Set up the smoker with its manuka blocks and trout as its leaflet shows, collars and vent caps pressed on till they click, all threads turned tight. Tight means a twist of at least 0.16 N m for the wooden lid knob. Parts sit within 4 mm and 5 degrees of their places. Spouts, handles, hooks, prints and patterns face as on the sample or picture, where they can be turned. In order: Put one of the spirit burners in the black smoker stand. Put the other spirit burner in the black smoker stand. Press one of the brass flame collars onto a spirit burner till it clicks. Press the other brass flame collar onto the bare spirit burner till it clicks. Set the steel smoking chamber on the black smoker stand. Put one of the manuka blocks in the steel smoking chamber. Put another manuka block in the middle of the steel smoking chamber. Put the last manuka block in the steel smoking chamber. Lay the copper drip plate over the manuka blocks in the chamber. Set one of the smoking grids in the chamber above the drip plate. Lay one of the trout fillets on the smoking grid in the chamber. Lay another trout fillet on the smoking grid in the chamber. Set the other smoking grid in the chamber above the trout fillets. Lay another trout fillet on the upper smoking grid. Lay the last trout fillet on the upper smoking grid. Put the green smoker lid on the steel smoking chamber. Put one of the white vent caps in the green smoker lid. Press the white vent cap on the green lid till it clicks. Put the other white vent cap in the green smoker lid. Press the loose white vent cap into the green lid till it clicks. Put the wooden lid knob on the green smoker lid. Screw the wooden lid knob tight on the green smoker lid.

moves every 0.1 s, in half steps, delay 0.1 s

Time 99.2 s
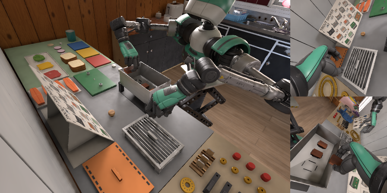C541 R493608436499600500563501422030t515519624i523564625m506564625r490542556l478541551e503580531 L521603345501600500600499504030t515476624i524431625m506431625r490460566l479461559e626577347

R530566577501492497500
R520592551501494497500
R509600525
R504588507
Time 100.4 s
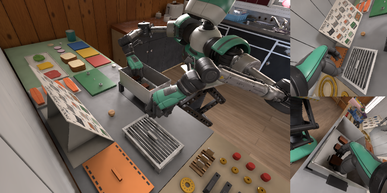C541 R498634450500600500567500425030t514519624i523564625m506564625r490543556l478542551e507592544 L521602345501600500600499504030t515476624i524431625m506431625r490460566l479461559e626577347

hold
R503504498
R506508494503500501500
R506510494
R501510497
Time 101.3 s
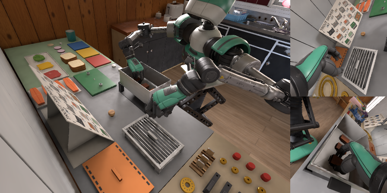C541 R499638449500600501567501425030t514519624i523564625m506564626r490543556l478542551e507593543 L521602345500600500600500504030t515476624i524431625m506431625r490460566l479461559e626577347

hold
hold
hold
R500502500500500500500
R502496499
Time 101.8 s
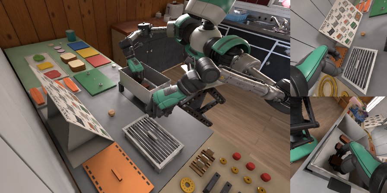C541 R499638449499600502567502425030t514519624i523564625m506564626r490543556l478542551e506593543 L521602345500600500600500504030t515476624i524431625m506431625r490460566l479461559e626577347

R502496499499502498500
R502498499498504497500
R502500499498504497500
R502502499
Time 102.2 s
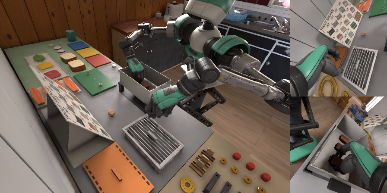C541 R500638449501600501565500424030t514519624i523564625m506564626r490543556l478542551e507594543 L521602345501600500600499504030t515476624i524431625m506431625r490460566l479461559e626577347

R500506500
R500510500t504530492i499486496
hold
hold
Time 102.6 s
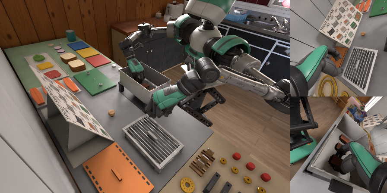C541 R500639449501600501565500424030t514519624i523564625m506564626r490543556l478542551e507594543 L521602345501600500600500504030t515476624i524431625m506431625r490460566l479461559e626577347

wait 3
Rt501515497i499493498m500492497 Lt500497500i500501500m500501500
Rt500501500i500499500m500499500 Lt501491498i499504499m500504499r500500498l500500499
Rt500499500i500501500m500501500 Lt500497500i500501500m500501500r501500500l500500501
Rt500499500i500502500m500502500 Lt500502500r500500501l500500501
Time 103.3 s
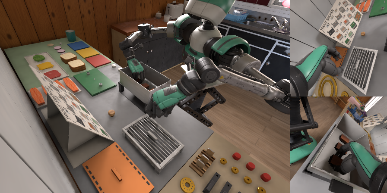C541 R500639449501600501565500424033t514517624i524564626m506565626r490543556l478542551e507594543 L521602345501600500600500504022t516470624i523433625m506433625r490460565l479461559e626577347

Rt500499500i500502500m500502500 Lr500500501
Rt500498500i500503500m500503500
Rt501494500i500511500m500511500r500498504l500500502
Rt501493500i500514500m500514500r500499503l500499503
Rt501497500r500498507l501498506
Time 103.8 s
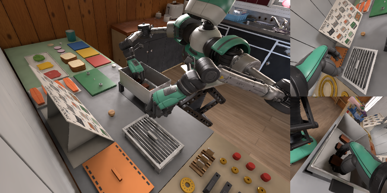C541 R500639449501600501565500424045t515513625i524573626m506573626r490542558l478541552e507594543 L521602345501600500600499504027t515474624i524432625m506432625r490460566l479461560e626577347

Rt500501500
Rr500500504l500500503
Rr500500502l500500502
R500488500t500501500m500501499r500500502l500500502 L494508494500496500500
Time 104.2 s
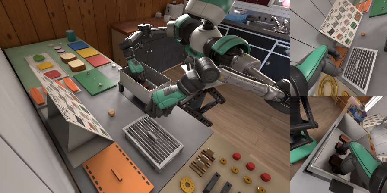C541 R500639449501600501565500424054t515512624i524581626m506580626r490541564l478540557e507594543 L521602345501600500600500504027t515474624i524432625m506432625r490460566l479461560e626577347

R500466500 L481522483500490500500
R500438500 L466538469500482500500
R500414500r500499501e493460500 L452554456500474500500
R498400504500502500500 L443564449500468500500
